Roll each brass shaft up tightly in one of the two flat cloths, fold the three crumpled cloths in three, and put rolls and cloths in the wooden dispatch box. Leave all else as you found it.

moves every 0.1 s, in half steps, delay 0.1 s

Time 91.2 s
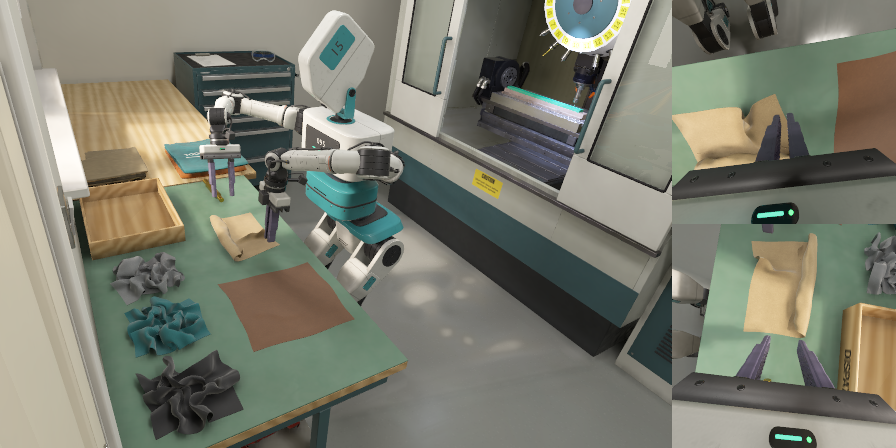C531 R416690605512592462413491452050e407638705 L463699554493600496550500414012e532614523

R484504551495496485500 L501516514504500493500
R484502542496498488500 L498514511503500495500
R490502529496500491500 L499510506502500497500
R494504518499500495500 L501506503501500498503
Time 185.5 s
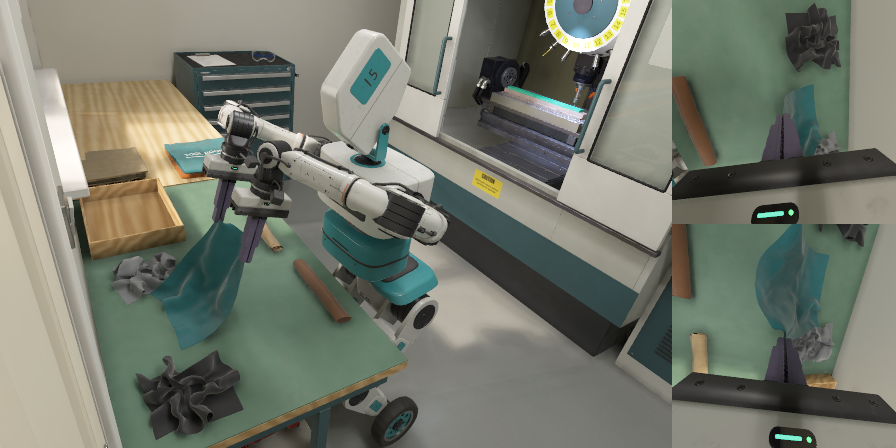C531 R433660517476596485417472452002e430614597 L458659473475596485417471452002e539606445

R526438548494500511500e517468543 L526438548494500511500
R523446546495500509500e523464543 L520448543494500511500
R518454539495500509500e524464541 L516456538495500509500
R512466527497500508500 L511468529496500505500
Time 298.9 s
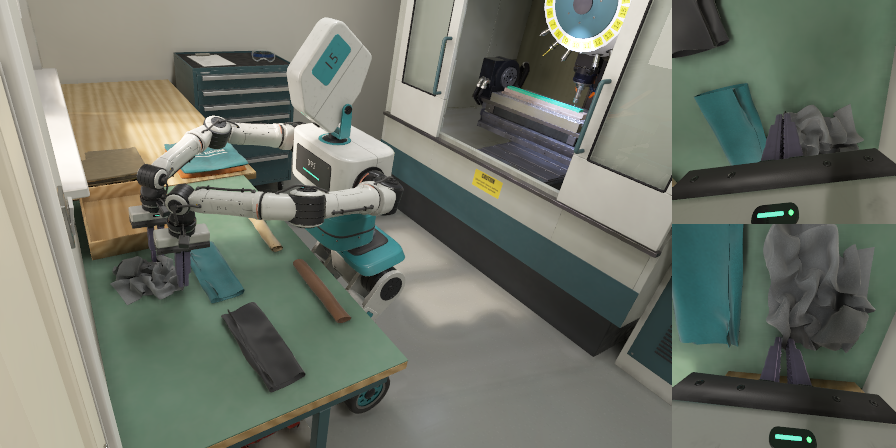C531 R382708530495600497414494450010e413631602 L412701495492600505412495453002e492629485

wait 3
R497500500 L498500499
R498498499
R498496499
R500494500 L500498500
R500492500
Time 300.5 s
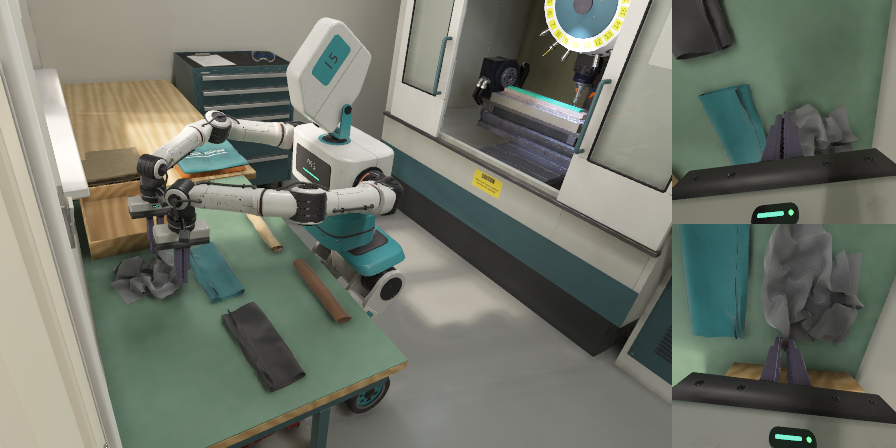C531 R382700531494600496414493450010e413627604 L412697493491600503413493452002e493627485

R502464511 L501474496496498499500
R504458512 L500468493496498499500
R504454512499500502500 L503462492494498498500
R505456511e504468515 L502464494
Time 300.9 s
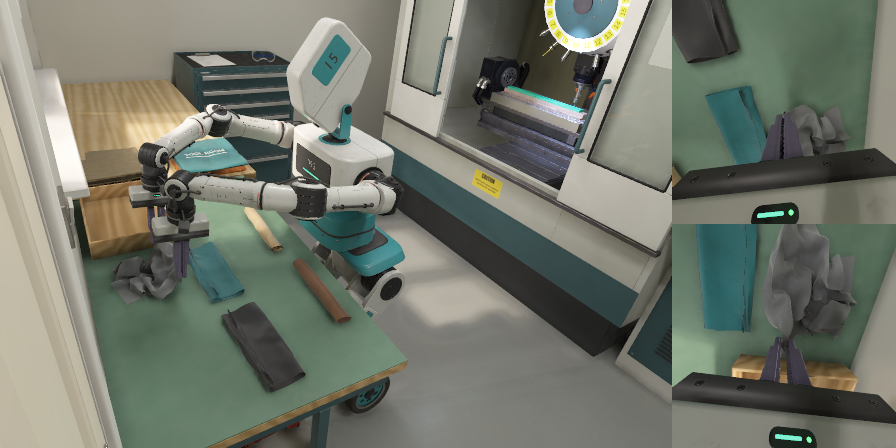C531 R383692534494600496414493450010e413623607 L412691492492600499413492451002e492624486

R505462511 L502468494496498499500
R503474507 L502478494
R501486506 L502488497
L500494500498500499500
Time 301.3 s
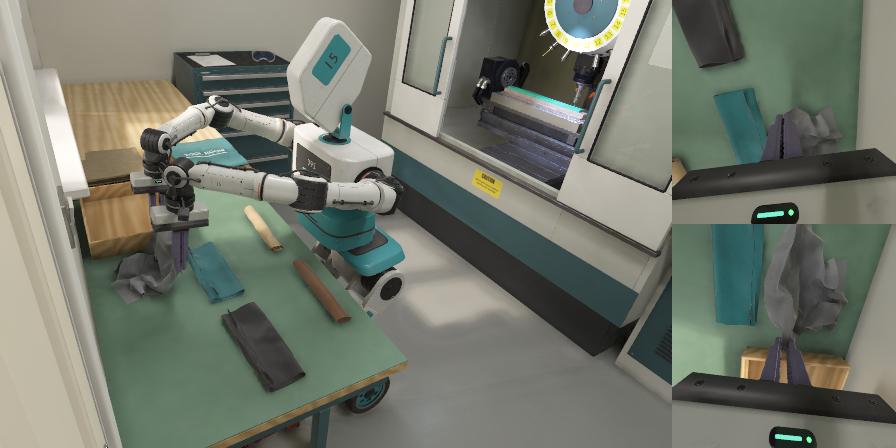C531 R384684536493600496414492450010e413617610 L412684491492600496414491450002e492621488

R500498500 L500498500
hold
R500500500500500503500
hold
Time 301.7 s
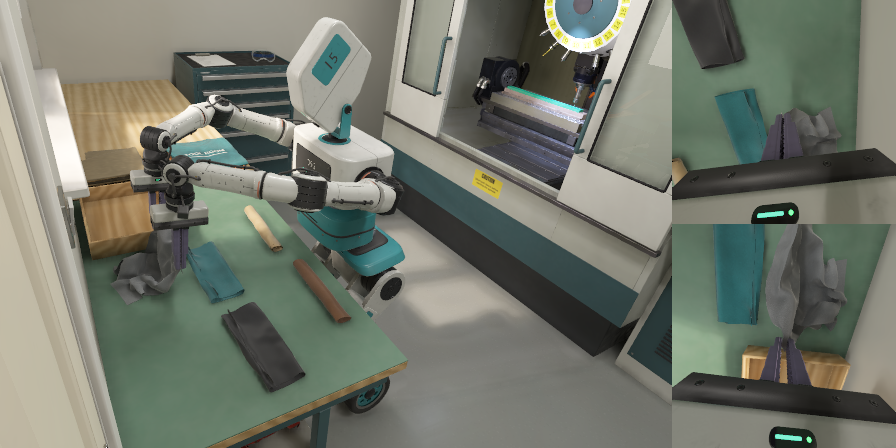C531 R384683536493600496414492450010e413617610 L412683491493600495414491450002e492621488

hold
hold
R500496500 L500496500
R500490500 L501488498e505488503
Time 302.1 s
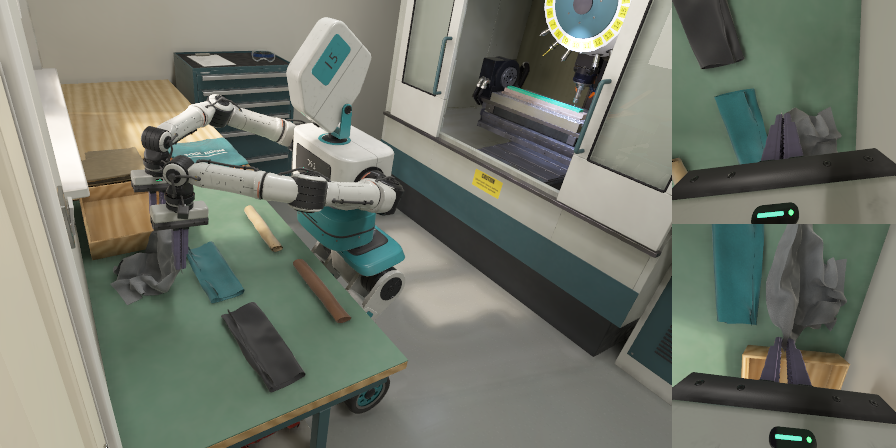C531 R384683536492600496414491450010e413617610 L413683490493600495414492450002e492621488

R502478501 L501478498
R502468504499500502500 L501468496499500502500
R501458506 L503458495499500504500
R501448508498500503500 L505448493
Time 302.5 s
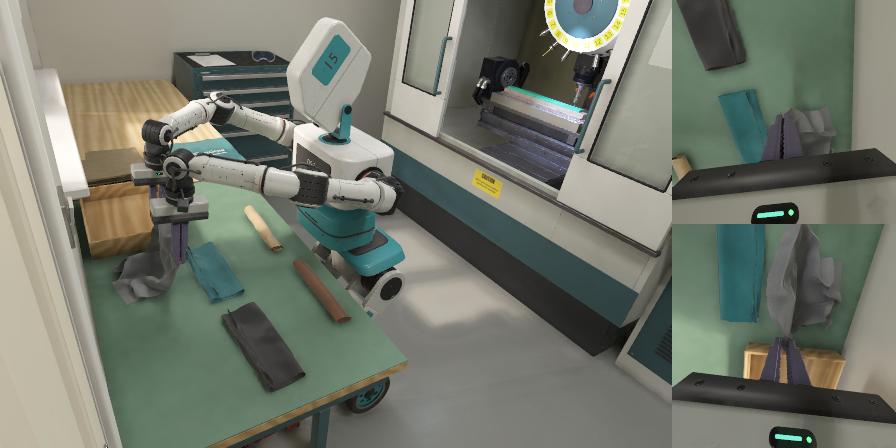C531 R384678537491600495414490450010e414615611 L413678490492600495414490450002e493618489

R503440507498500503500 L503440492498500503500
R501436508498500503500 L502436494
R505434506498500503500 L502434497497500505500e507468515
R505434506497500505500 L504434498497500505500e512466514
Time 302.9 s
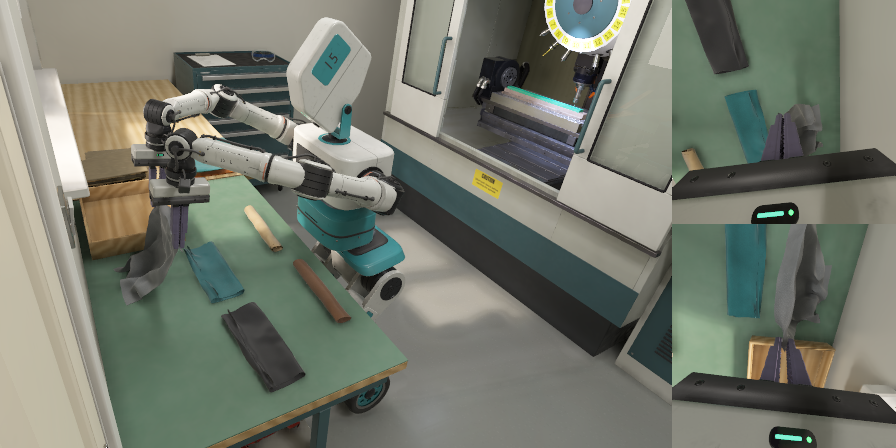C531 R384664538489599493414487450010e416609613 L413664488489599494414488451002e494613490

R505434506498500506500 L507434497497498505500
R504434505498500506500 L506434499495498507500
R505434503498500506500 L508434499495500507500
R507434505497502505500 L510434500497500505500
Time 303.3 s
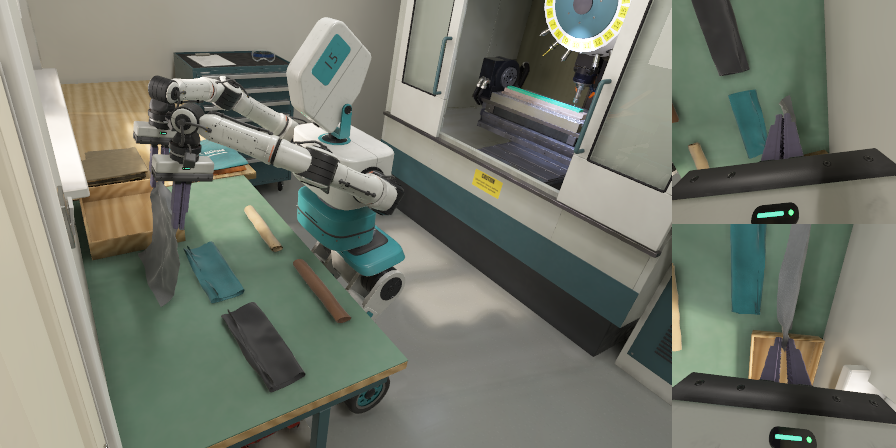C531 R385649539484598491415482450010e419603614 L415649488484598491415482451002e496606493

R510438510498502503500 L514438505498500503500
R517444514499500502500 L517444510
R524450517 L526452516e517472510
R531458522 L534458522e527472504
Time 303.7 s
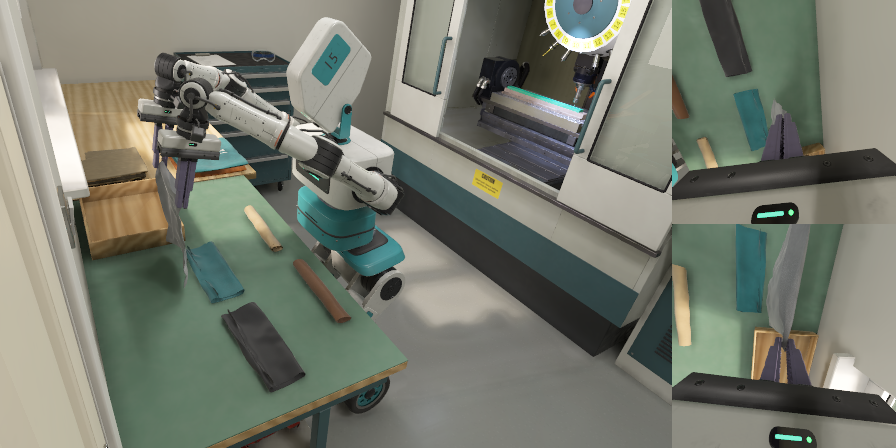C531 R389635542482598489415479451010e423598615 L418636490482598490415479451002e498601496

R537466527 L537464527e532478496
R541472529 L541472529e534482490
R540482533e508478540 L540482531e533484489
R537488534501500498500 L538488532
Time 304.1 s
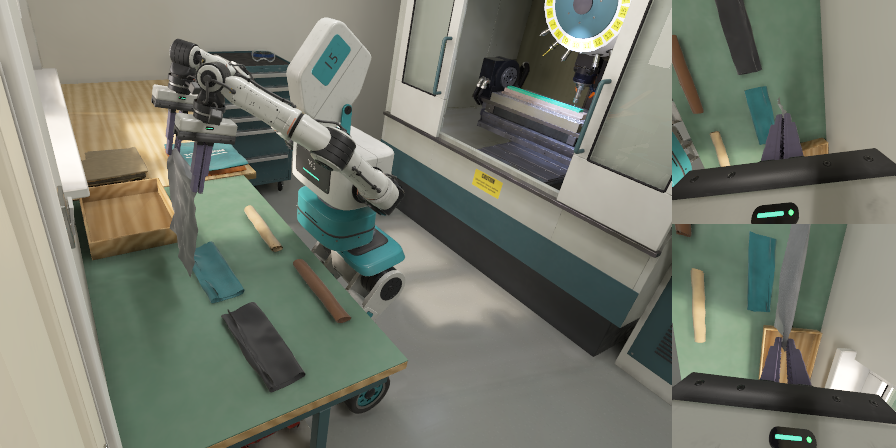C531 R397628548482598489415479451010e425593621 L427628496482598489415479451002e505596495

R533492536 L535492537502500497500
R531494539502500497500 L532494538
R530494541502500497500 L528496540502500497500
R528496540503500495500 L528496540502500497500
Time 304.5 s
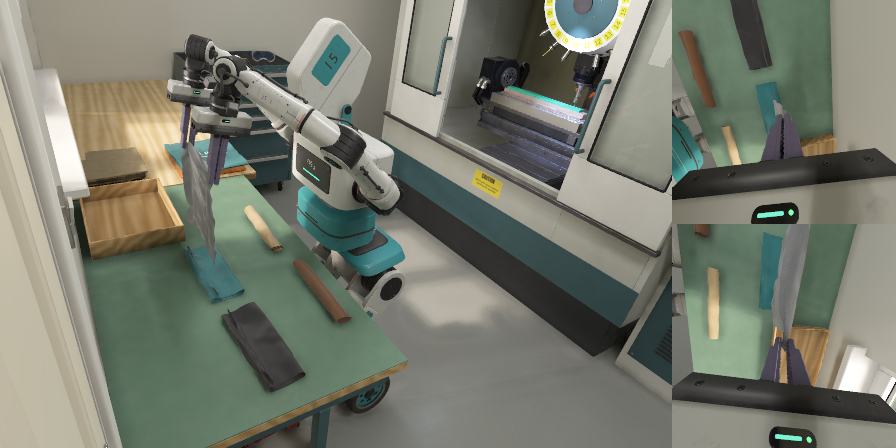C531 R404627556483598490415480451010e426590630 L434627504483598490415480451002e511593493

R523496541 L524496539502500497500e510488507
R519498538502500497500 L521498537502500497500
R517500532502500497500 L515498530501500496500
R513500524502500497500 L511498523
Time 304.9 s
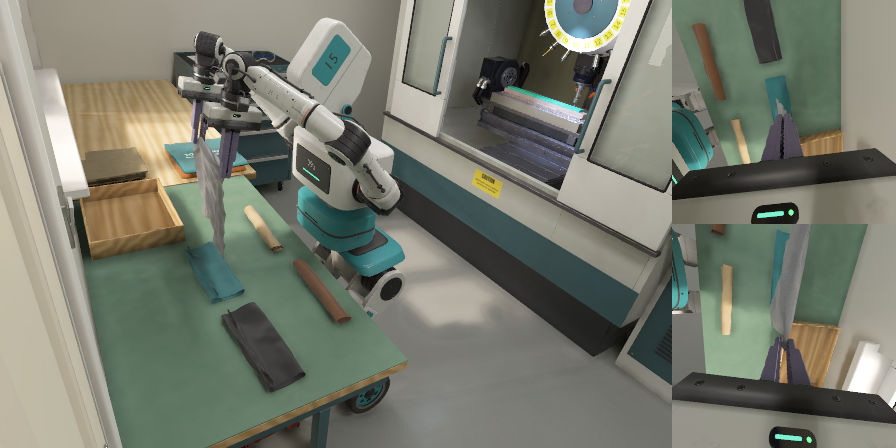C531 R410626565485598491415483451010e426589638 L440626513485599491415483451002e513591494

R507500515 L508500516501500498500
R504498508501500498500 L506502509
R502500504 L502502504
hold
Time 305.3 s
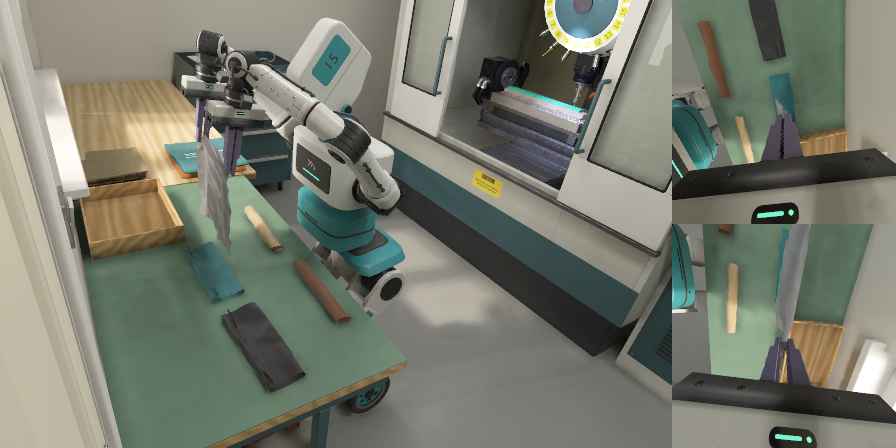C531 R411626568486599492415484450010e425589641 L441626516486599492414484451002e513590495

L500500500
R500500500
hold
hold
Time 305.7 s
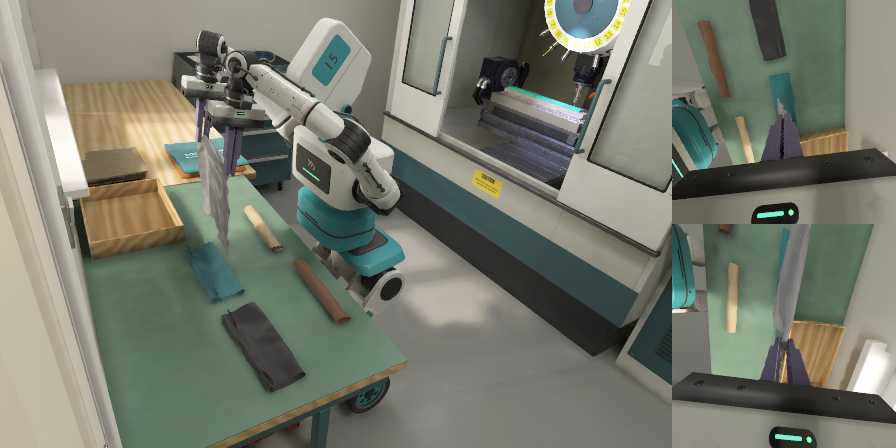C531 R411626568486599492415484450010e425590641 L441626516486599492414484451002e513590495

hold
hold
hold
hold
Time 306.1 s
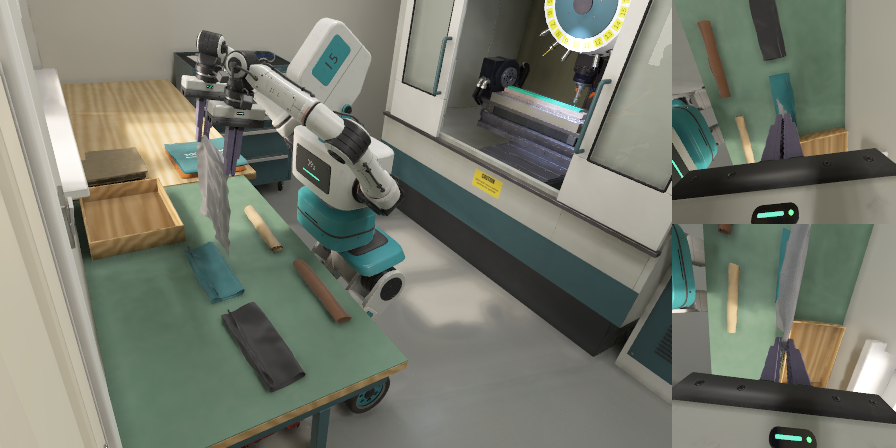C531 R411626568486599492415484450010e425590641 L441626516486599492414484451002e513590495

hold
hold
hold
hold
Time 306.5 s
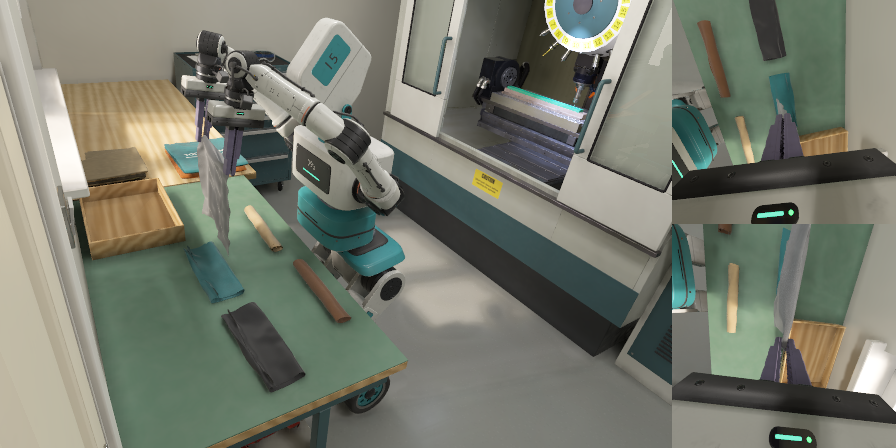C531 R411626568486599492415484450010e425590641 L441626516486599492414484451002e513590495

hold
hold
hold
hold
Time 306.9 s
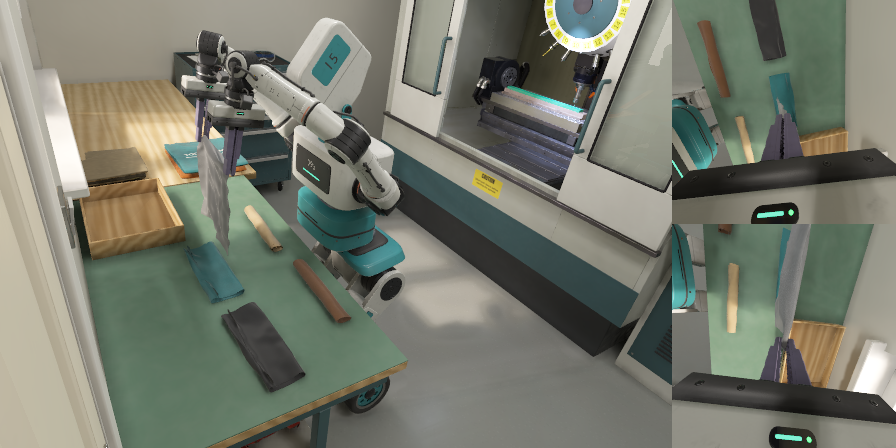C531 R411626568486599492415484450010e425590641 L441626516486599492414484451002e513590495

hold
hold
hold
hold
hold
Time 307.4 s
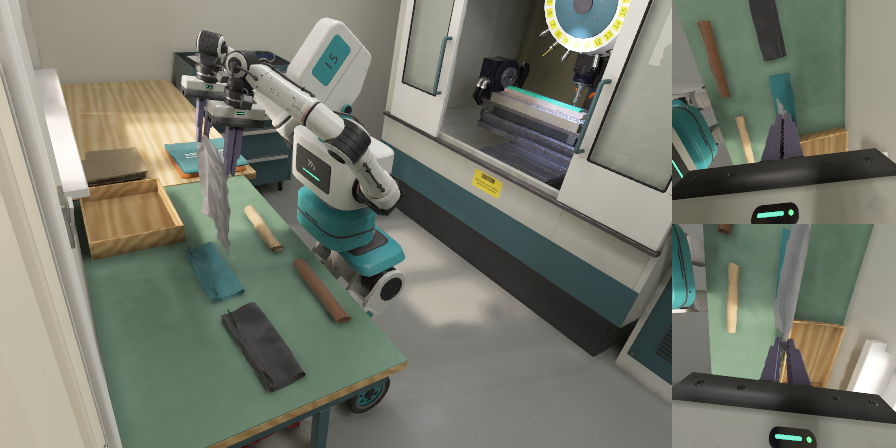C531 R411626568486599492415484450010e425590641 L441626516486599492414484451002e513590495

hold
B500500499
B499500490
B497500475
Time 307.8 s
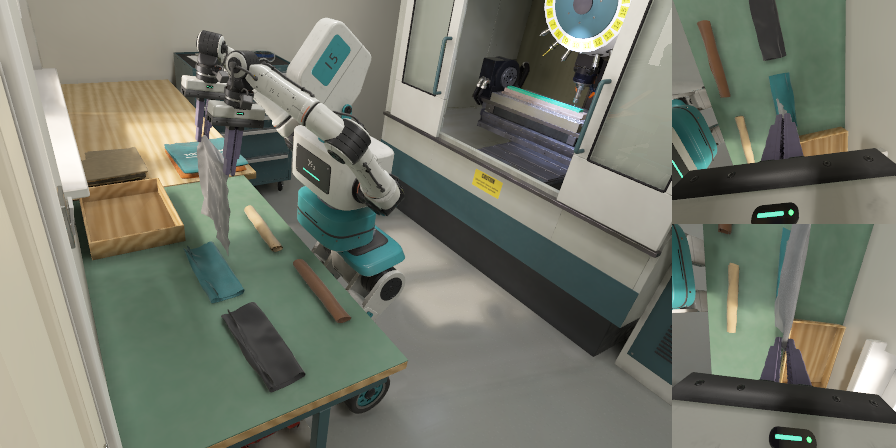C531 R411626568486599493414484451010e425590641 L441626516486599492414484451002e513590495

B495500460
R499500504 L498498503 B493500448
B493500439
R501498503 B492501434
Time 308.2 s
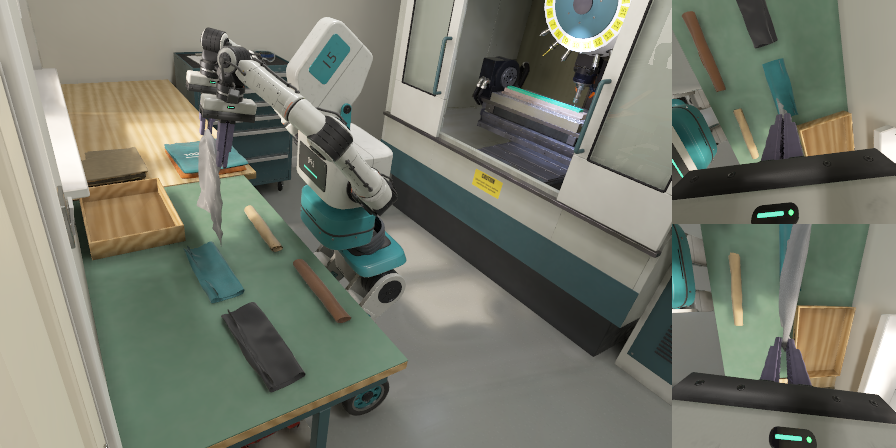C531 R410626585485599494409484463010e433590654 L432626529486599494408484463002e503590498

B492501434
B493501438
R500500500 B494500446
B495500458
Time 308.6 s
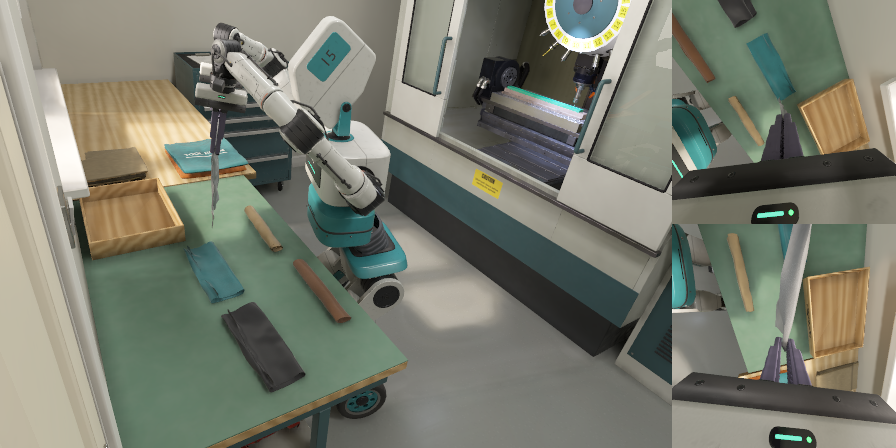C531 R413626609484599497403484482010e449590672 L424626550485599497403484482002e486590505

B497500472
R500500498 B499500488
R499500496 L501502496
hold
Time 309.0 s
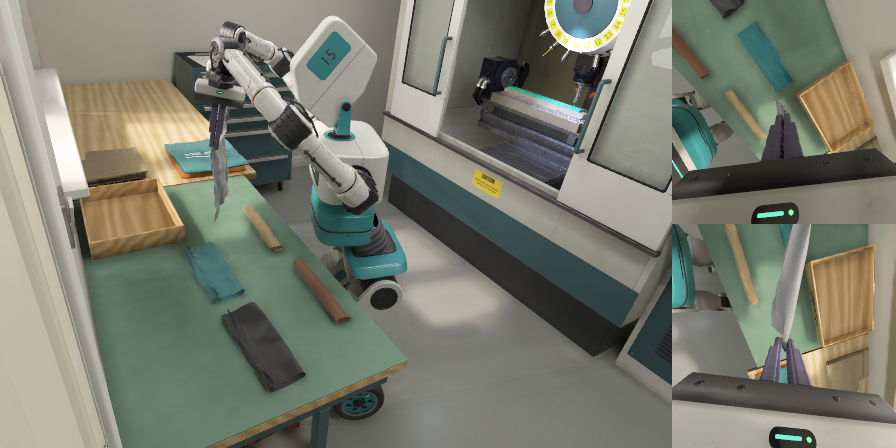C531 R416626618484599498402484489010e458590680 L422626558484599498402484489002e479590510

hold
hold
hold
hold
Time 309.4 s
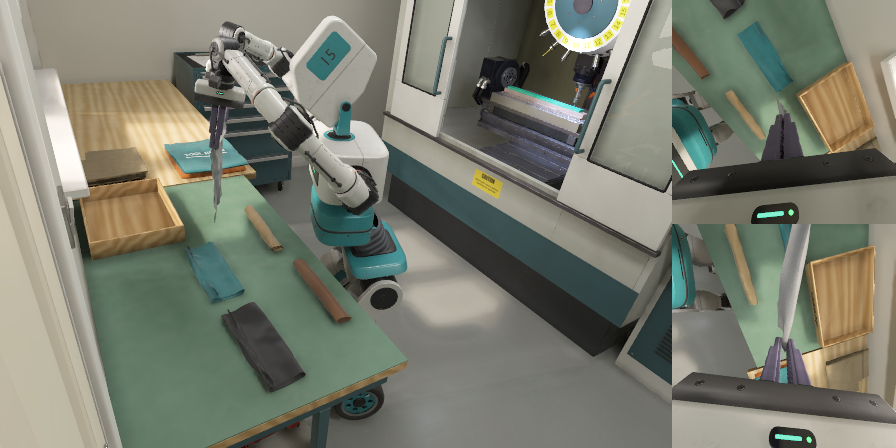C531 R415626617484599499402484488010e458590679 L422626558484599498402484489002e480590509

hold
hold
hold
hold
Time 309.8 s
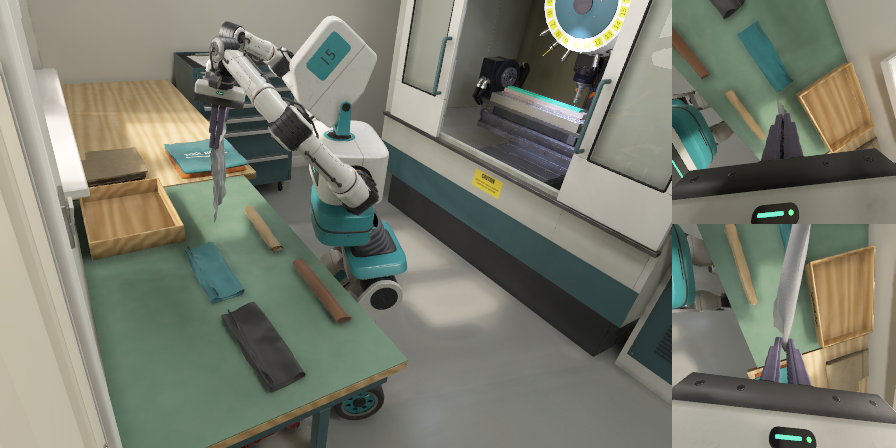C531 R415626617484599498402484488010e458590679 L422626558484599498402484489002e480590509

hold
hold
hold
hold
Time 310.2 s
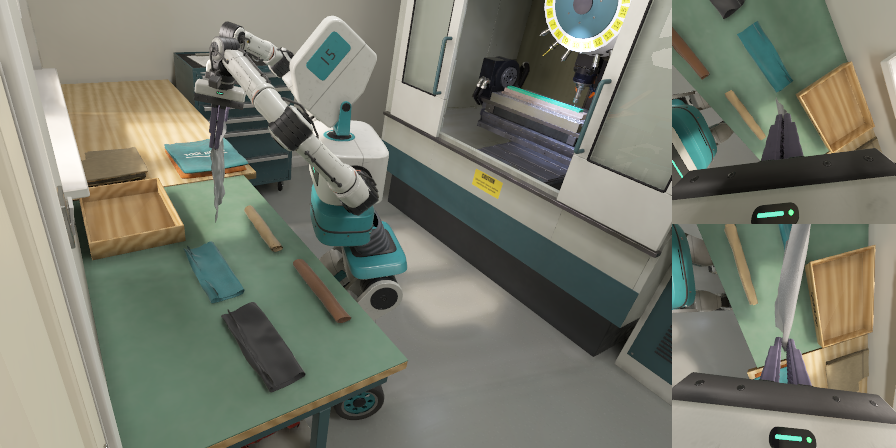C531 R415626617484599498402484488010e458590679 L422626558484599498402484489002e480590509

hold
hold
hold
hold
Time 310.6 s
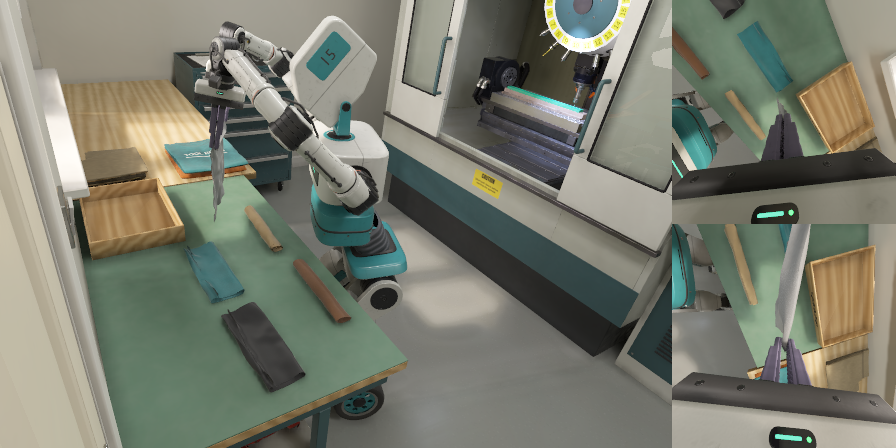C531 R415626617484599498402484488010e458590679 L422626558484599498402484489002e480590509

hold
hold
hold
R498500502 L500500502
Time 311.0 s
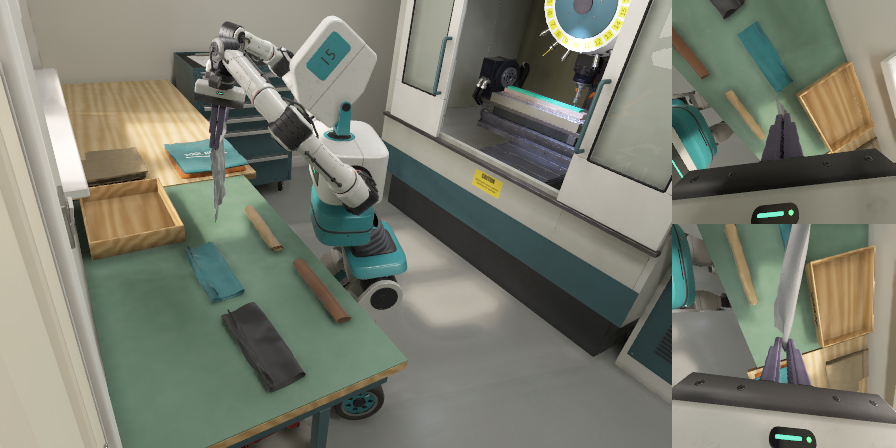C531 R415626617484599498402484488010e458590679 L422626558484599498402484489002e480590509

R495500505500498500500 L499500506500498500500
R489500512 L495500513
R486500517500496500500 L494500519500496500500
R480500524500494500500 L493500523500494500500
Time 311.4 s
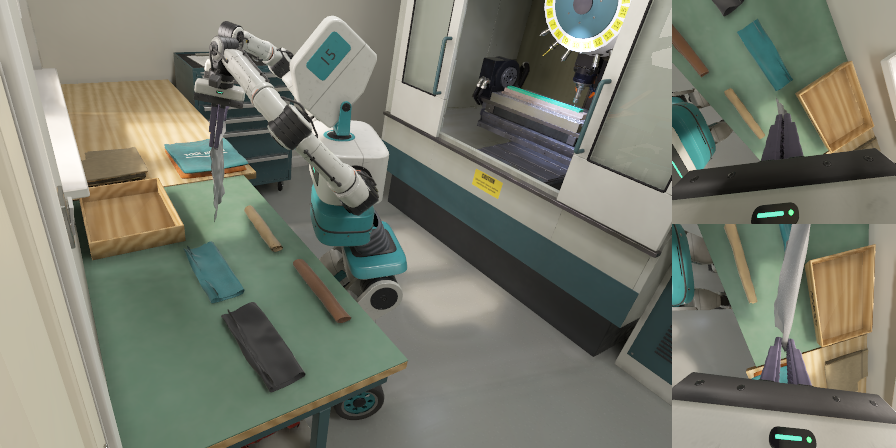C531 R414626619485599498402484487010e457590680 L422626560484599498402484487002e479590511

R476500528500492500500 L494500529502492500500
R473502533500490500500e503504513 L492502537502490500500
R469502540500490500500e509500516 L491502543500490500500
R468500544500490500500e503504515 L492502547500490500500
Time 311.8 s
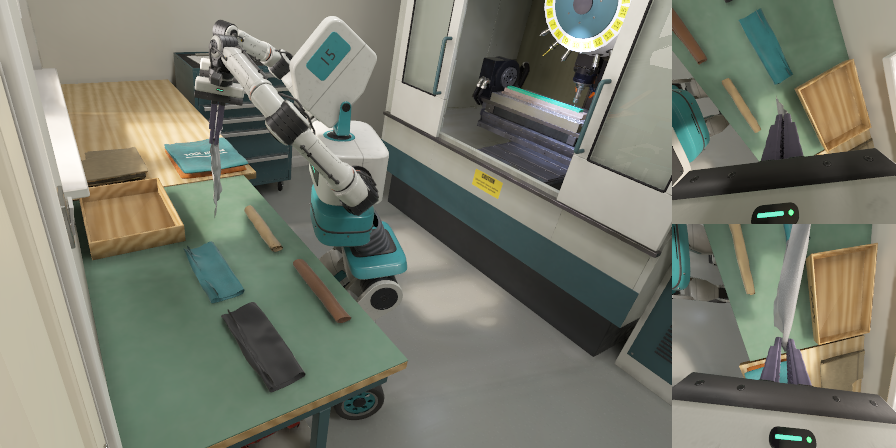C531 R408626625485599497403485480010e457592682 L420626567485599498403485480002e477590517

R468502544500490500500e497510516 L493502550502488500500
R468504542500488500500e495514515 L493502550502488500500
R470504545500488500500e495514515 L495502550502488500500
R472504545502488500500e495512515 L499502553502488500500
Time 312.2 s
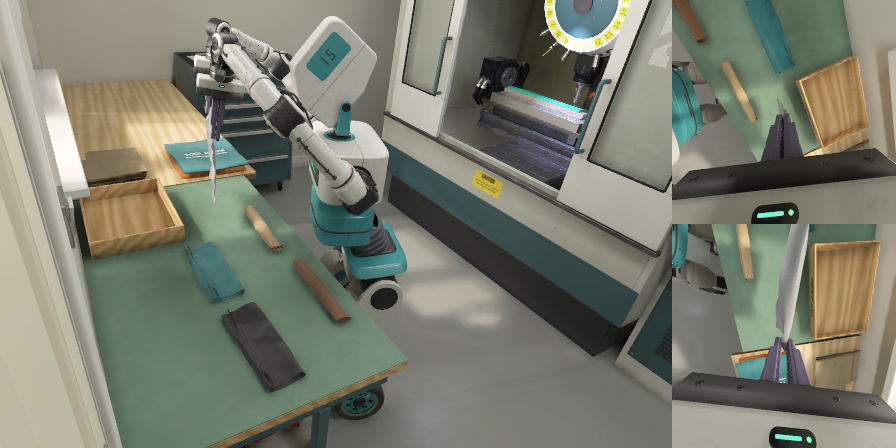C531 R401627635486599495405485472010e457594686 L418626578485599497405485472002e475589527

R474504546502488500500e495512513 L501502553504488501500
R477504542500488500500e496512511 L503504552504488501500
R479506541500488500500e497512514 L506506550502488500500
R484508537502488498500e497510512 L508506547502488500500
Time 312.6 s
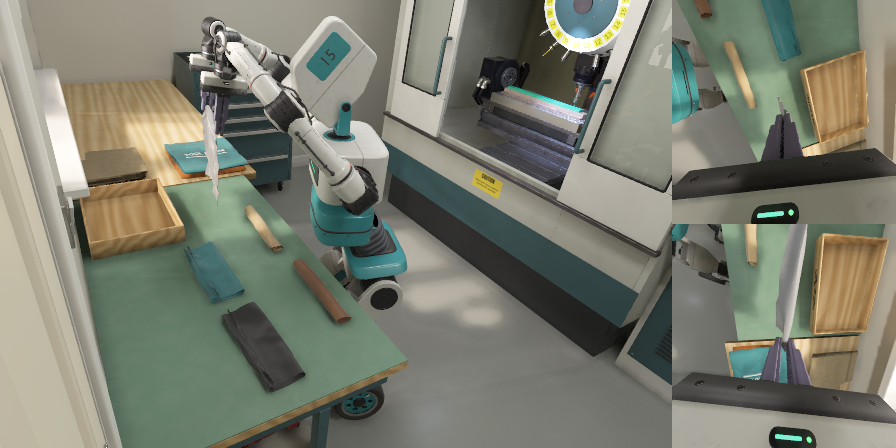C531 R395628645487599494408486463010e456597689 L419627590485599498408486463002e473589537

R491508535502490498500e501508513 L511508543504490499500
R496508536502492498500e507504514 L512508541504490499500
R499510535502490498500e513500515 L513510544504490499500
R503512535500490498500e512502519 L518512543504492499500
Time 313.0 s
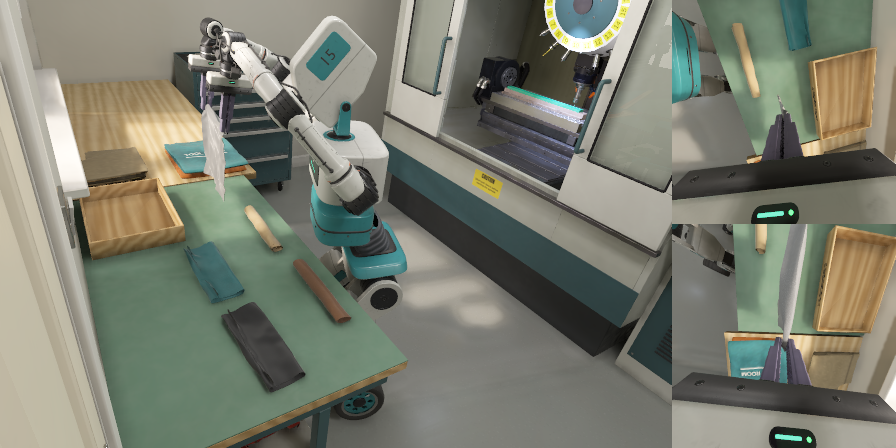C531 R394630653489599495411487455010e456599692 L421629600486599499412487455002e473590545

R507514532500492498500 L518514539504492499500
R511518525503496497500 L520516531502494498500
R514520519503498497500 L522518521503498497500
R516522514 L520520512
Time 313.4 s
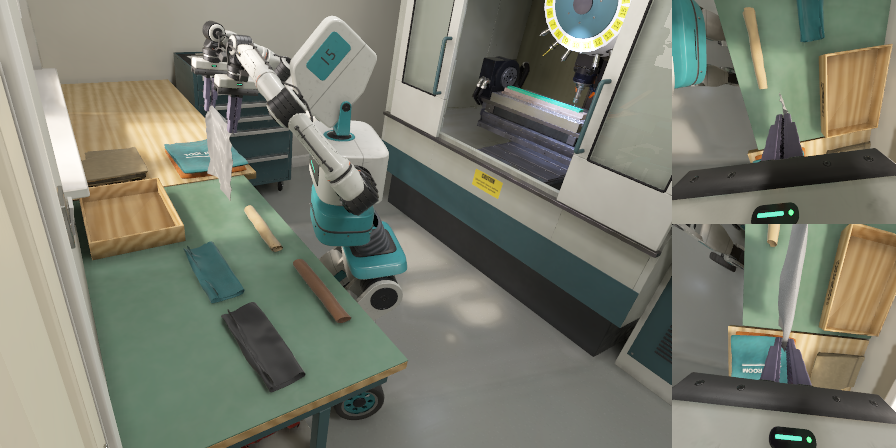C531 R396633659491599495414490451010e459600697 L426632608487599500414489450002e474590549

R514522509500500498500 L516522510
R511520506 L515520507500500498500e501498494
R509518504500500498500 L509518504e501498496
R509514504 L505514503e499500496
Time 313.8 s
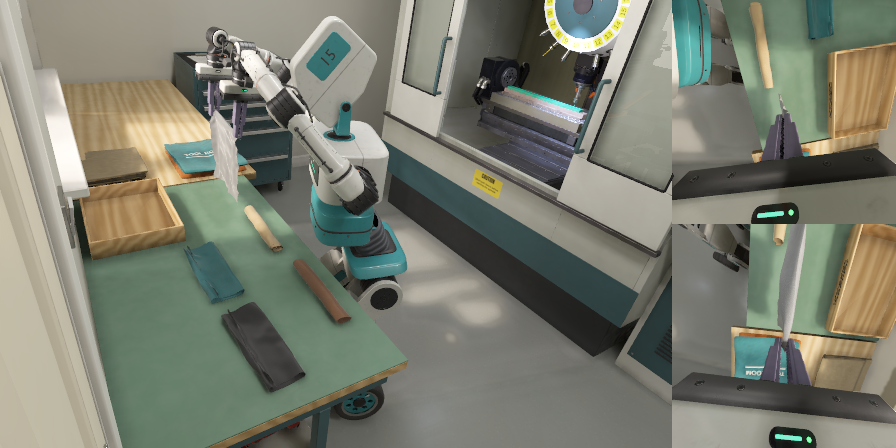C531 R399638661492600495414491450010e460603702 L429637610488599501414490450002e474590547

R505510503 L503512503e497500495
R503508503 L504508501e498500498
L502504500500500498500e498502500
L500502500
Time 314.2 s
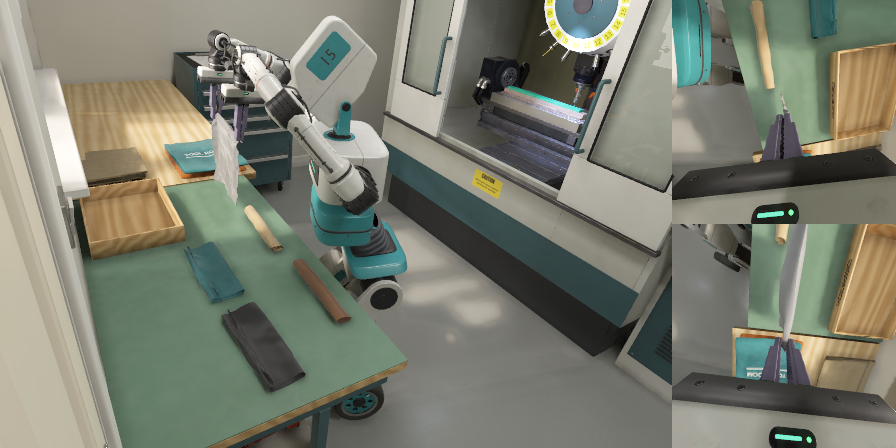C531 R400640662492600495414491450010e461604704 L430639610489599501414491450002e473590546

R500500500
hold
hold
hold
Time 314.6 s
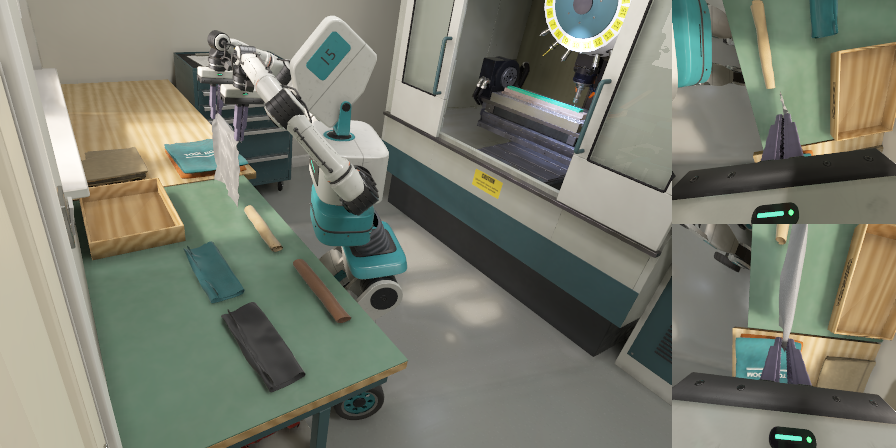C531 R400640662492600495414491450010e461604704 L430639610489599502414491450002e473591546

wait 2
E495500
E477500
E449500
E426500
E422500
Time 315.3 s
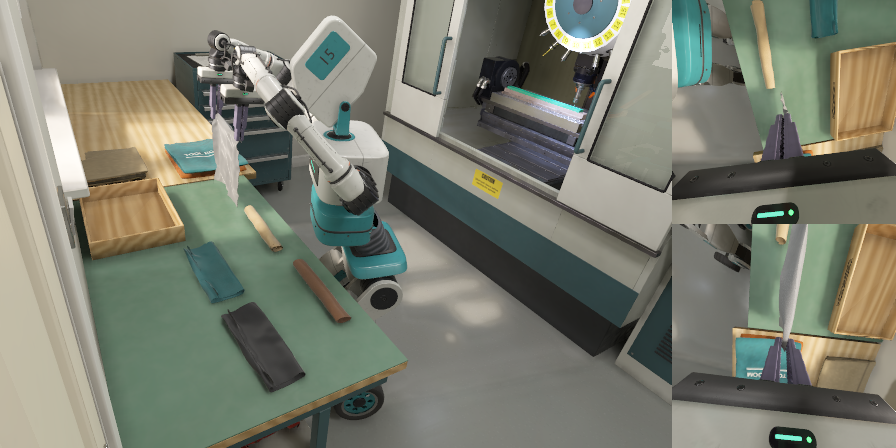C531 R400640662492600495414491450010e461604704 L430639610489599502414491450002e473591546

E440500
hold
hold
hold
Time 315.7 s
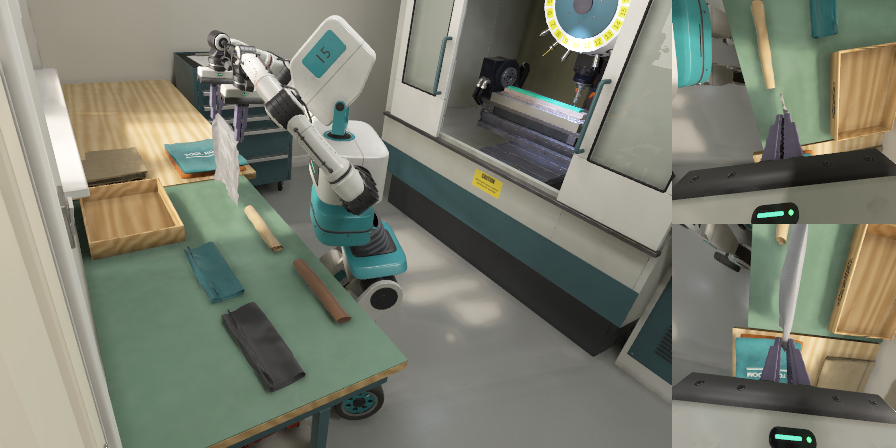C531 R400640662492600495414491450010e461604704 L430639610489599502414491450002e473591546

hold
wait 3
R502500502 L502500502
R503502504 L503500504
R505502507 L505502505
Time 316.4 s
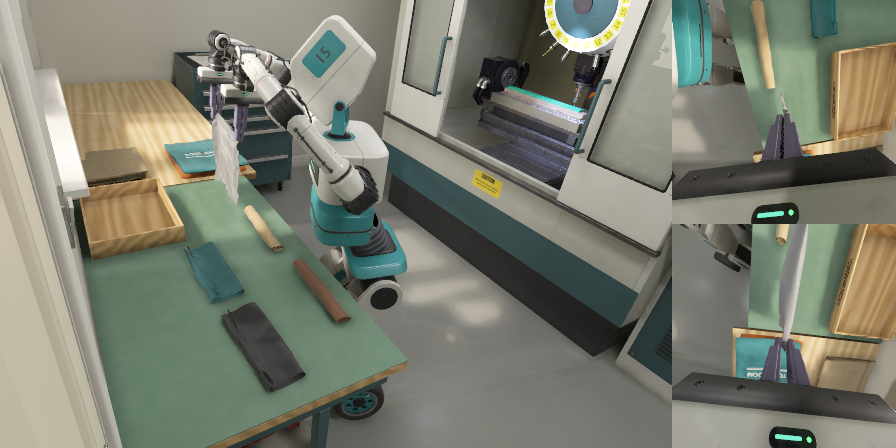C531 R400640662492600496414491450010e461604704 L430639610489599502414491450002e473590546

R508504509 L510504508
R510508510 L512508510
R510512512 L510512510
R506516509 L505516507
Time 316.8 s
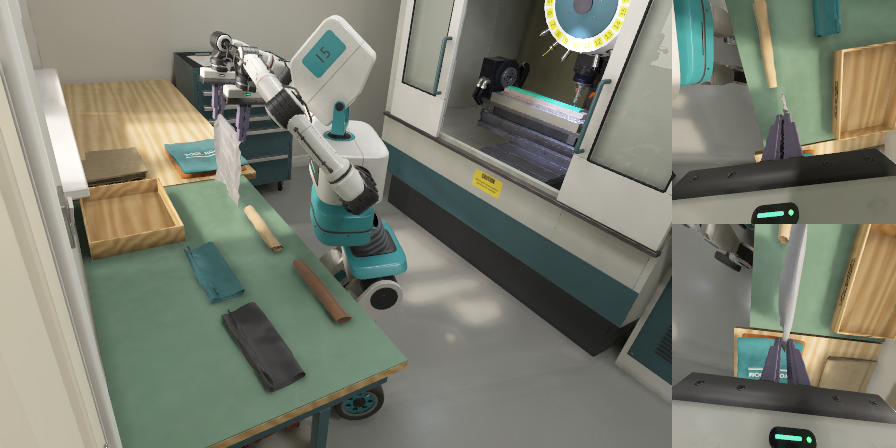C531 R402641664492600496414491450010e463606706 L432640612489599502414491450002e473590546

R501518504 L500520502
R495520497 L495520497
R491520494 L491520494
R482520491 L484520489
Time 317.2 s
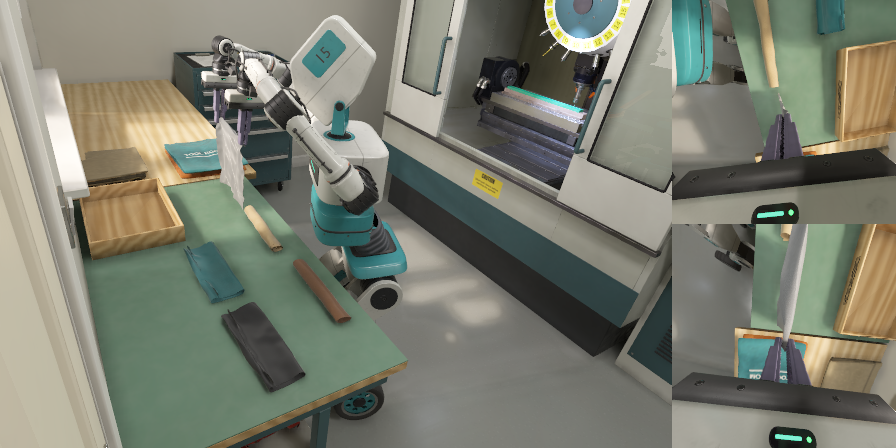C531 R402645665492600495414491450010e463608708 L432644613489599502414491450002e472591546

R478520488498500502500 L478522488498500502500
R473522485 L473522486e497504494
R473524485498500502500 L473524485498500502500
R471528483499500504500 L473526483498500502500
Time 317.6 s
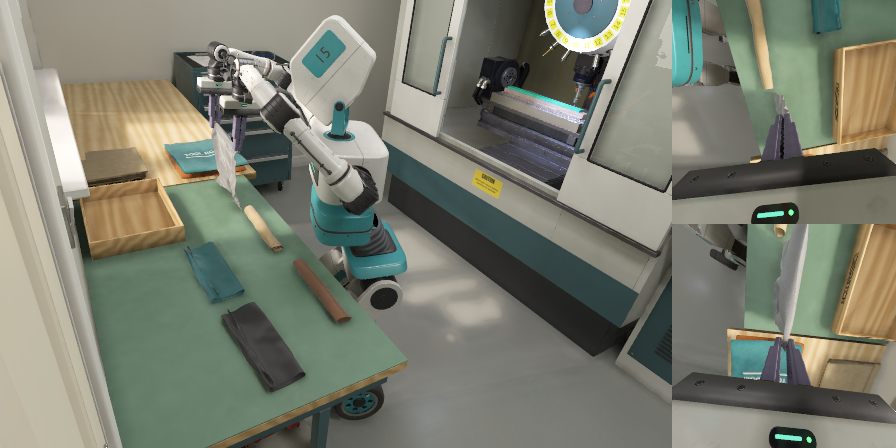C531 R397650662492600495414490450010e460609707 L427649610488599501414490450002e470593544

R471530483499500504500 L471532483498498502500
R471534483498500502500e488502490 L471534483496498503500
R471534483498500502500 L470534481496500503500
R471534483498500502500 L471534483
